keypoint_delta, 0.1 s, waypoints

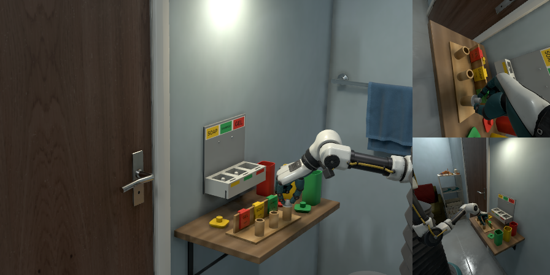R 255 680 1774, -2 94 33, -100 0 -6, 5, tips 15 32 124, 16 59 126, 7 43 74, -10 40 66, -21 39 60. Base. Camera 753, 0 26 96, 100 -1 0

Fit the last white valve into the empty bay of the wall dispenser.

R500501500495500500504499500t500504500i501494500m500500500l500500500 B500500500
